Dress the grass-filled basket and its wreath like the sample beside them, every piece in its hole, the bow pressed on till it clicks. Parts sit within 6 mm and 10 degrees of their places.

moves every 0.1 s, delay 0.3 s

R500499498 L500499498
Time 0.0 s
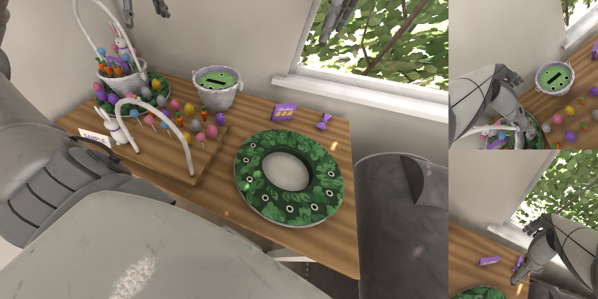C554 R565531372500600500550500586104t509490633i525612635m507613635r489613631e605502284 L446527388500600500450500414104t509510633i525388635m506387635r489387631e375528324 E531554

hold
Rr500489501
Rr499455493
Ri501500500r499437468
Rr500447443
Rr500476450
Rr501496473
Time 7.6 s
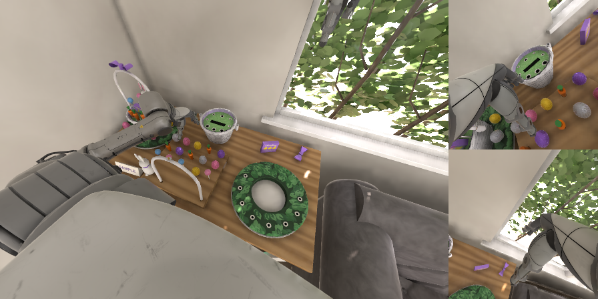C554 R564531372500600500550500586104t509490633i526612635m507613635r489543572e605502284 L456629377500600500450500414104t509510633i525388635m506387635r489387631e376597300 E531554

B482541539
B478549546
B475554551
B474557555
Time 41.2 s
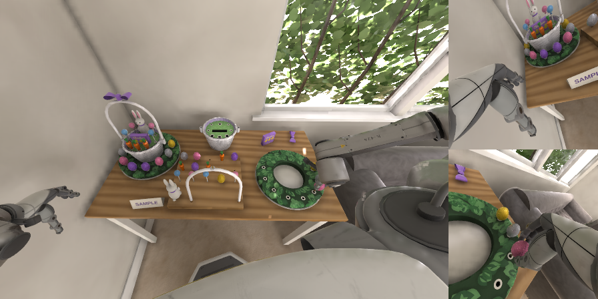C548 R606650333500600500589500546032t514525634i526573635m507572635r489545564e634531308 L363630297500600500530500405104t509510633i525388635m506387635r489387631e366599186 E483549

R500512499
R500507499
R500502499
Rt500503500i499497500m500499500
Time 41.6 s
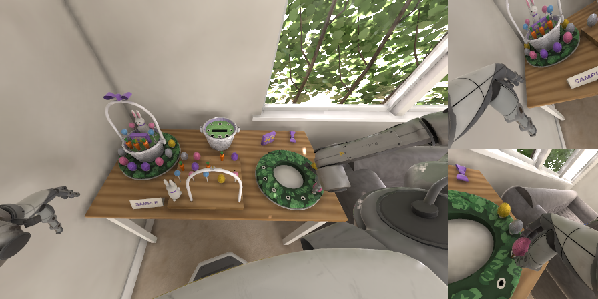C548 R606655332496600505589501546030t515526634i526574635m507571635r489545564e633535309 L363630297500600500530500405104t509510633i525388635m506387635r489387631e366599186 E483549

Rt500502500
Rt500501500
Rt500502500m500499501r500500501
R500498500m500499500
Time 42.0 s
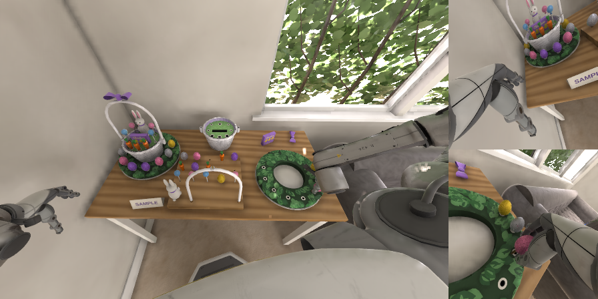C548 R606657332496600505589501546024t515530634i525571635m507570634r489545564e633536310 L363630297500600500530500405104t509510633i525388635m506387635r489387631e366599186 E483549

R500492500t500502500i500498500
R500484499t500502500m500499500r500500501
R500480499t500501500r500499502
R500481499
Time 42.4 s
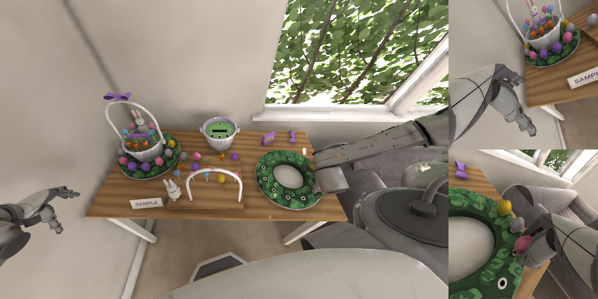C549 R606657332496600505589501546023t515530634i525570635m507569635r489545565e633535309 L363630297500600500530500405104t509510633i525388635m506387635r489387631e366599186 E483549

R500488499t499501500r500499502
Rt499500500m500501500r500500502
Rr500500502
hold
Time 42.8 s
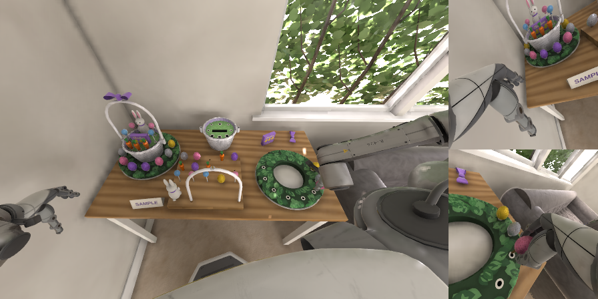C548 R606650332496600505589501546023t515530634i525570636m507568635r489544566e635531306 L363630297500600500530500405104t509510633i525388635m506387635r489387631e366599186 E483549

Rr500500501
Ri500499500r500500501
hold
hold
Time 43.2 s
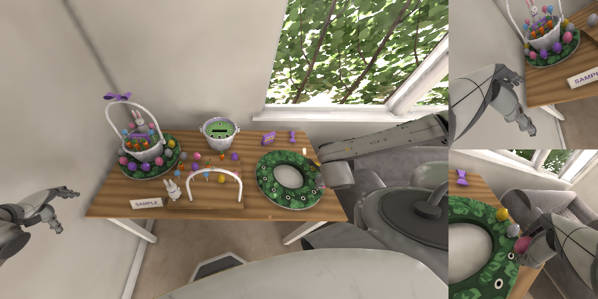C548 R606649332496600505589501546024t515529634i525569636m507569635r489544569e635531305 L363630297500600500530500405104t509510633i525388635m506387635r489387631e366599186 E483549

R501502499499500499500
R502505499498500497500
R502507499498500495500
R501506499498500495500
R500506499497500495500
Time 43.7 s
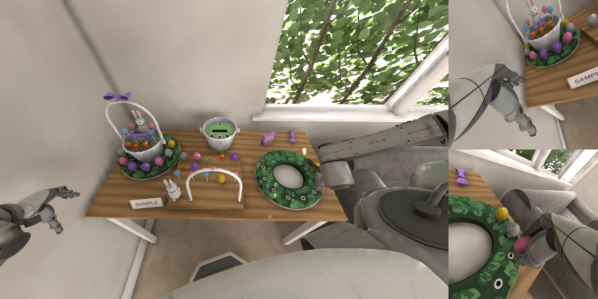C548 R606650332497600504589501546024t515529634i525569636m507569635r489544570e635531305 L363630297500600500530500405104t509510633i525388635m506387635r489387631e366599186 E483549

R501506498497500495500
R502506498498500495500e491507515
R501506498498500496500e492507513
R501504499
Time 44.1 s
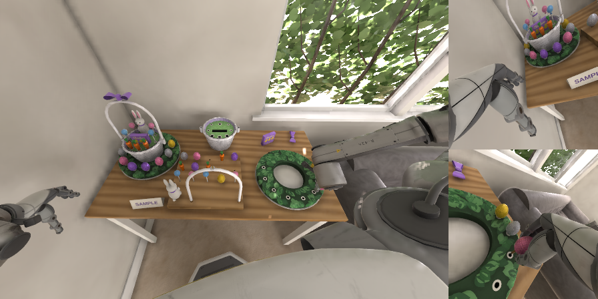C548 R607653332505600500589495546024t515529634i525569636m507569635r489544570e632535311 L363630297500600500530500405104t509510633i525388635m506387635r489387631e366599186 E483549

hold
hold
hold
hold
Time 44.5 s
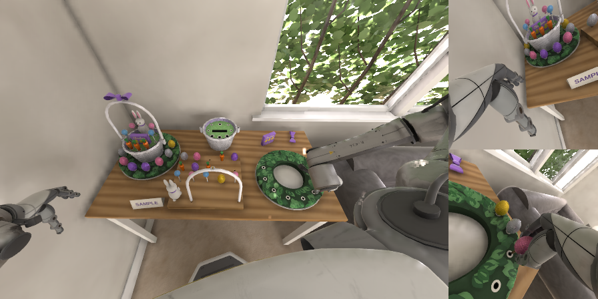C549 R608655331509600498588493546024t515529634i525569636m507569635r489544570e630538314 L363630297500600500530500405104t509510633i525388635m506387635r489387631e366599186 E483549

hold
R500502500
R500504500
R500506499
R500506499
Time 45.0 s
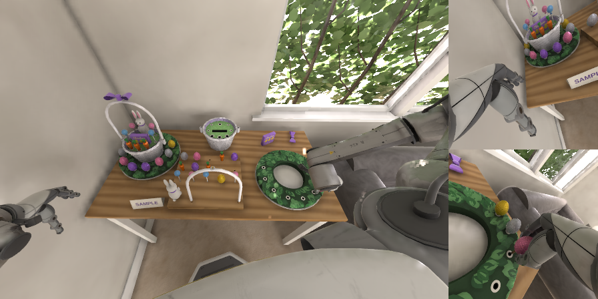C548 R608655332509600498588493546024t515529634i525569636m507569635r489544570e630538314 L363630297500600500530500405104t509510633i525388635m506387635r489387631e366599186 E483549

R500507499
R500508500
R500509499
R500508499
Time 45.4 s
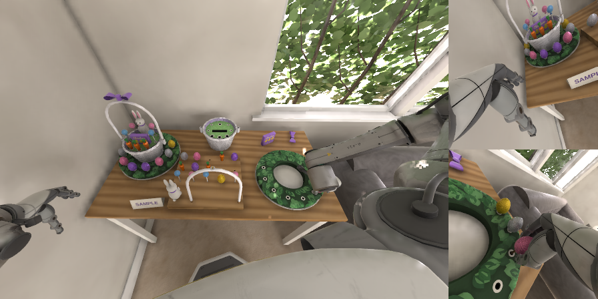C548 R608658332509600498588493546024t515529634i525569636m507569635r489544570e629540315 L363630297500600500530500405104t509510633i525388635m506387635r489387631e366599186 E483549

R500505499
Rt500502499i500502499m500502500
Ri500503500
Rt500501500m500502500
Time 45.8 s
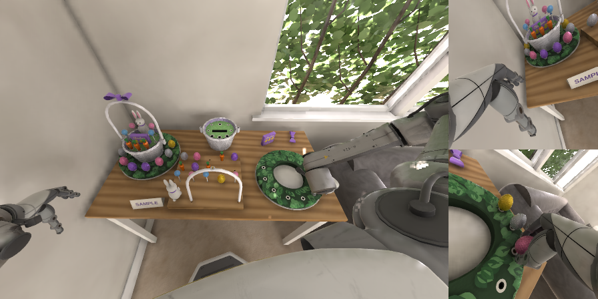C549 R608662332509600498588493546024t515529634i525569636m507569635r489544570e628542317 L363630297500600500530500405104t509510633i525388635m506387635r489387631e366599186 E483549

hold
Rt500499500m500501500r500500502
hold
hold
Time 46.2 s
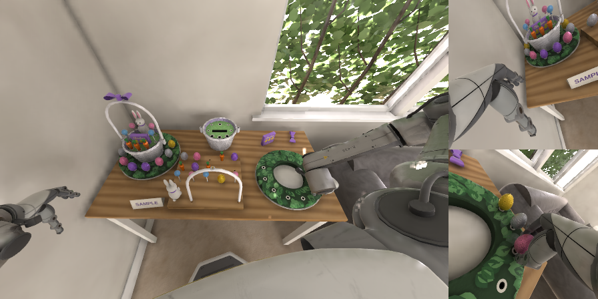C548 R608662332509600498588493546025t515530634i525571636m507571635r489544570e628543317 L363630297500600500530500405104t509510633i525388635m506387635r489387631e366599186 E483549

hold
hold
hold
hold
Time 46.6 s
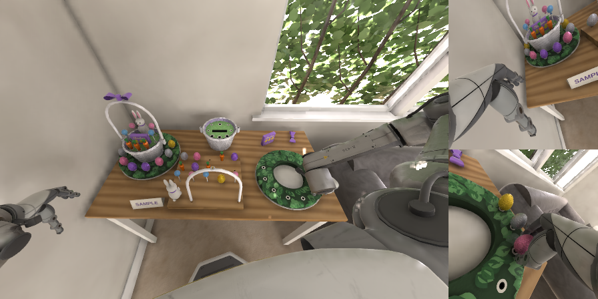C549 R608662332509600498588493546026t515529634i525572636m507572635r489544571e628543317 L363630297500600500530500405104t509510633i525388635m506387635r489387631e366599186 E483549

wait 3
R500500499t500499500i500501499m500501500
Rt499496500i500505499m500505500
Rt499492500i500508500m500508500
Rt498490500i500511500m500510500
Rt498487500i500511500m500511500
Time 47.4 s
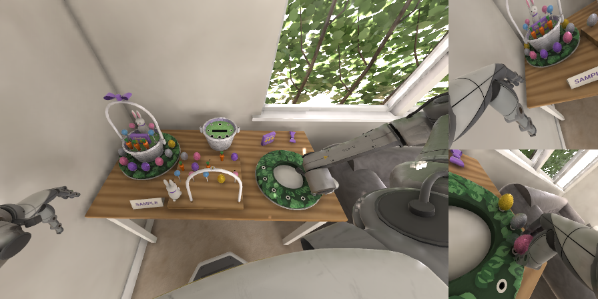C548 R608662332509600498588493546027t515529634i525572635m507572635r489544571e628543317 L363630297500600500530500405104t509510633i525388635m506387635r489387631e366599186 E483549

Rt498487500i500509500m500509500
Rt498488499
R500498499
R500490499t499496500
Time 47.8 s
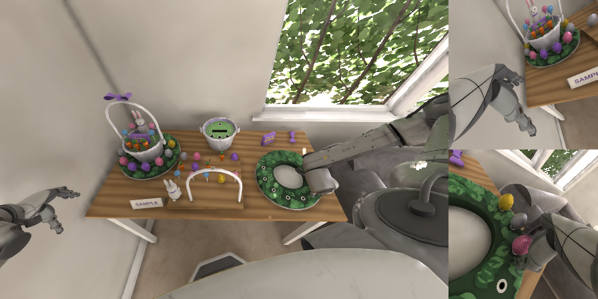C548 R608662332509600498588493546048t513519634i525583635m507583635r489544571e628543317 L363630297500600500530500405104t509510633i525388635m506387635r489387631e366599186 E483549

R500479499t500503501
R500470499t501505501
R498466501
R483472508500497500500
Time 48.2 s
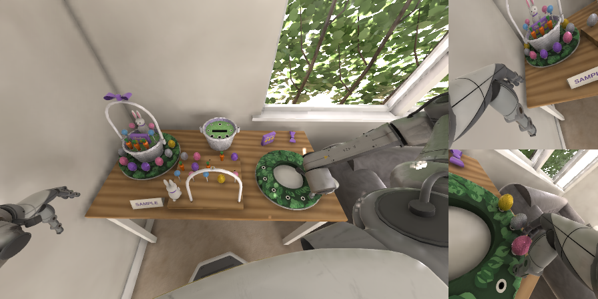C549 R608661332509600498588493546065t512507633i525588635m507588635r489544571e628542317 L363630297500600500530500405104t509510633i525388635m506387635r489387631e366599186 E483549

R466482517500493501500
R452490526500488501500t500501500
R446494530500485501500e474507534
R443496531500482502500e470506535
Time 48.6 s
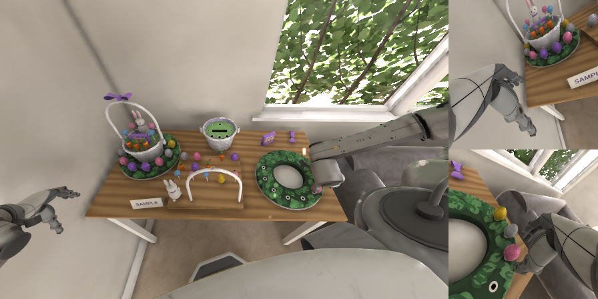C548 R605648333509600498588493547060t512512634i525588635m507588635r489544571e631534312 L363630297500600500530500405104t509510633i525388635m506387635r489387631e366599187 E483549

R442497530500480502500
R443498529500478502500
R443498530500477502500
R443499531500477503500
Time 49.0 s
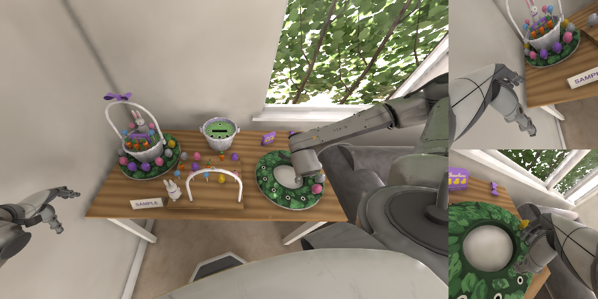C549 R584645345507600500577495564060t512513634i525588635m507588635r489544571e621536324 L363630297500600500530500405104t509510633i525388635m506387635r489387631e366599186 E483549

R443500531500477503500
R444501531500478503500
R444502531500478503500
R443503531500479502500e464503520
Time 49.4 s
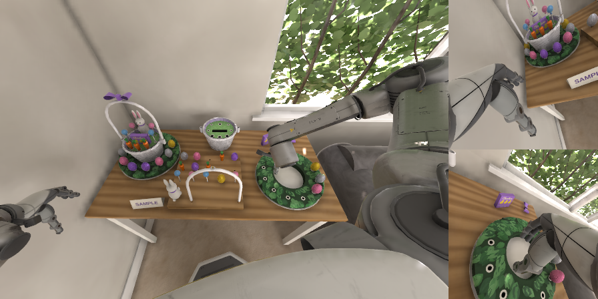C549 R560645358505600501553497585059t512513634i525588635m507588635r489544571e609538335 L363630297500600500530500405104t509510633i525388635m506387635r489387631e366599186 E483549

R444503530499481502500e462501519
R448504528499485502500
R455505525500488502500
R465507520500492502500
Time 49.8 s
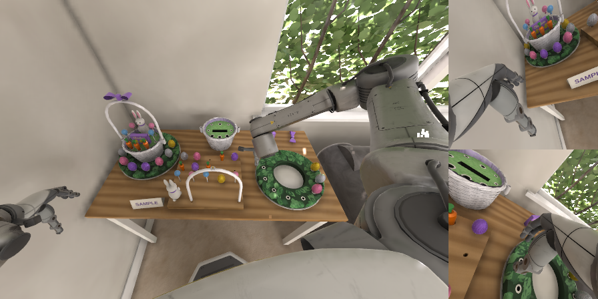C549 R536646370502600501524499597059t512513634i525588635m507588635r489544571e596540343 L363630297500600500530500405104t509510633i525388635m506387635r489387631e366599186 E483549

R476509514500496501500
R488507507
R496502502501500501500
hold
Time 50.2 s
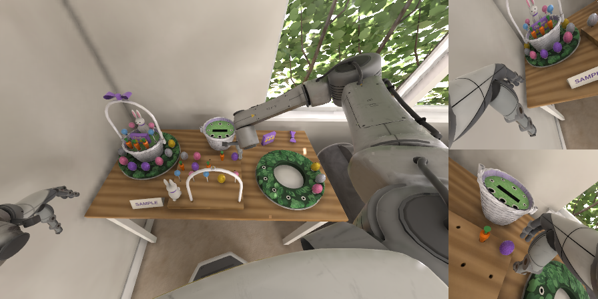C549 R517648381501600500506500600059t512513634i525588635m507588635r489544571e582541349 L363630297500600500530500405104t509510633i525388635m506387635r489387631e366598186 E483549

R502499499
hold
hold
hold
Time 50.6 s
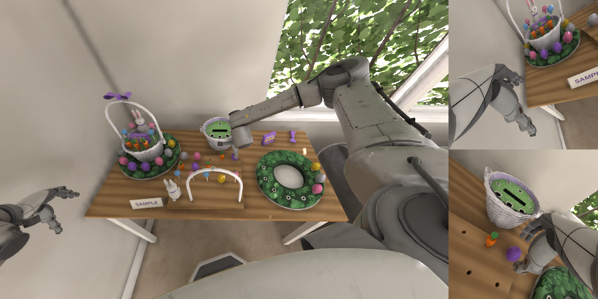C549 R513649382500600500505500600059t512513634i525588635m507588635r489544571e579543350 L363630296500600500530500405104t509510633i525388635m506387635r489387631e366598186 E483549

hold
hold
R502499499
R503499500
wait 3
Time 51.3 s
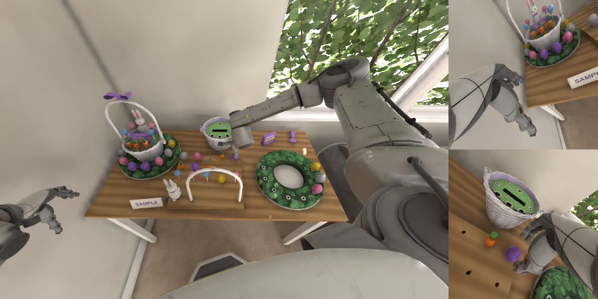C549 R514649383500600500505500600059t512513634i525588635m507588635r489544571e579543350 L363630297500600500530500405104t509510633i525388635m506387635r489387631e366598186 E483549

R500510499t501503500i500497500m500497500
R499521499500499500500t501507500i500493500m500493500
R500524499t502509500i500490500m500490500
R501519499t502511500i500489500m500489500
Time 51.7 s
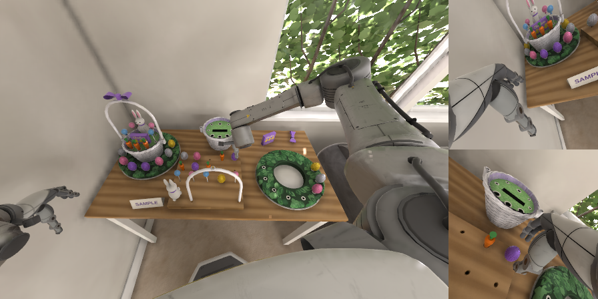C549 R514650383500600500505500600059t512513634i525588635m507588635r489544571e580543350 L363630297500600500530500405104t509510633i525388635m506387635r489387631e366598186 E483549

R501511498t502510500i500490500m500490500
Rt501504500i500496500m500495500
Rt500499500i500501500m500501500
Rt500503499i500499499m500500499r500500498
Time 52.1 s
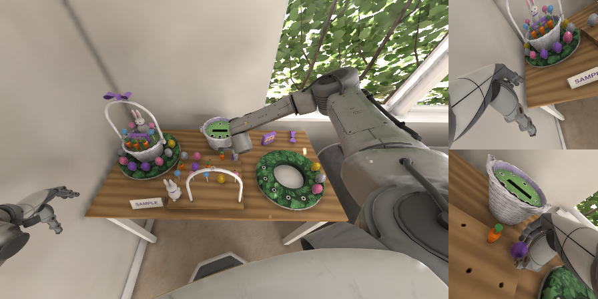C549 R514659382500600500504500600037t514524634i525577635m507577635r489544571e577549350 L363630296500600500530500405104t509510633i525388635m506387635r489387631e366598186 E483549

Rt500505499i500498499m500499499r500500497
Rt500505499i500496500m500497500r500500497
Rt500504499r500500497
Rm500498500r500500497
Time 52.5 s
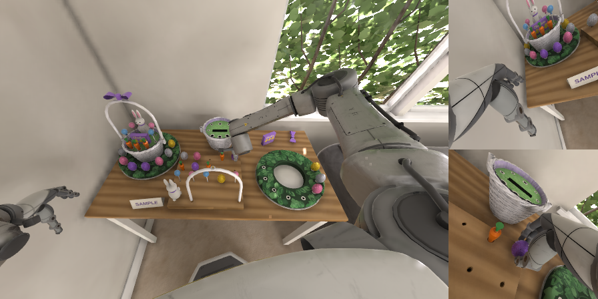C549 R514659383500600500504500600034t514525634i526576635m507574635r489544570e577550350 L363630297500600500530500405104t509510633i525388635m506387635r489387631e366598186 E483549

R501498500t500505499i499496499m500497499r500500497
R501494500t500505499r500501497
R501488500t500505499
R501482499
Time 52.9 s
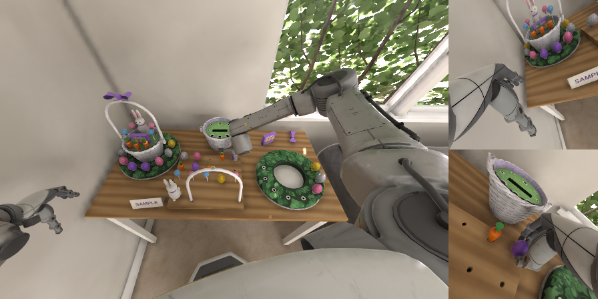C549 R514659383500600500504500600032t515526634i526575636m507573635r489544566e577550350 L363630297500600500530500405104t509510633i525388635m506387635r489387631e366598186 E483549

R503478497500501501500t500505500m500499500
R516479487500506500500t500504500i500497500
R531482477500512500500r500500501
R543488467500519500500
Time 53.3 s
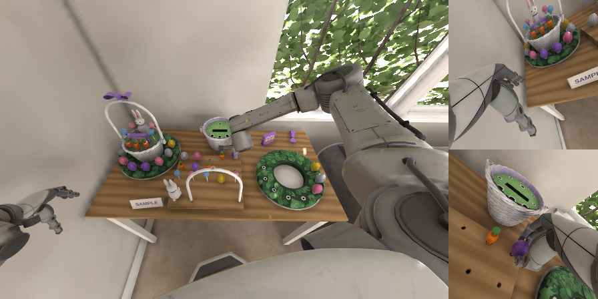C549 R514654383500600500504500600032t514525634i526574635m507572635r489545564e578547350 L363630296500600500530500405104t509510633i525388635m506387635r489387631e366598186 E483549

R550491462499525500500t500505499
R551494461499529500500t500507499i499496499m500497499e523500491
R550496462499532499500r500500499
R547498464499533499500t500507499i499495499
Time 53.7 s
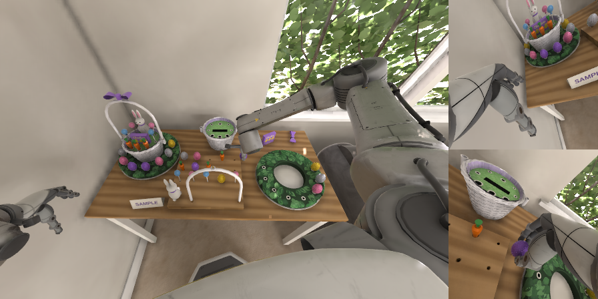C549 R526647373499600501524500597032t514525634i526574636m507573635r489545565e587542347 L363630297500600500530500405104t509510633i525388635m506387635r489387631e366598186 E483549

R546498465499533499500t500506499
R546498466499533499500
R546499465499533499500
R546500464499533499500
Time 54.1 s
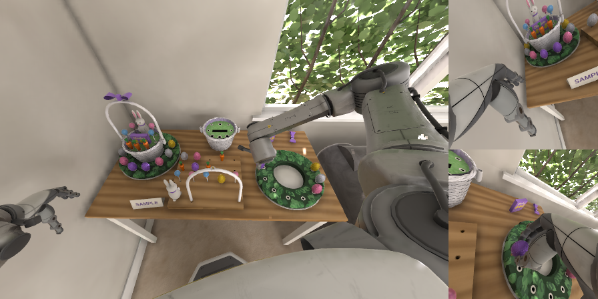C549 R546646358499600500564501577031t514526634i526574636m507572635r489545564e597543343 L363630297500600500530500405104t509510633i525388635m506387635r489387631e366599186 E483549

R547500464500532499500
R550501462500532499500
R551503461499530500500e531493473
R547504464499525500500e529492473
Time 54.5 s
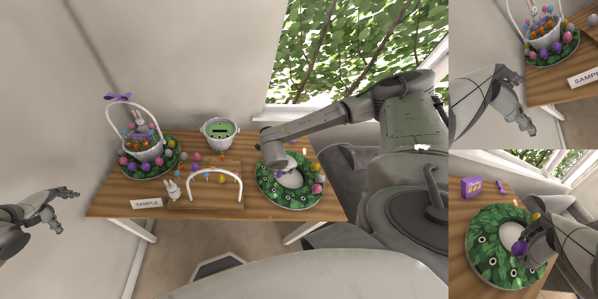C549 R564645345499600500591501541031t514525634i526574636m507572635r489545564e608545336 L363630297500600500530500405104t509510633i525388635m506387635r489387631e366599186 E483549

R540505469499519499500
R530507476499512499500
R521507484499506499500
R511505491500502500500
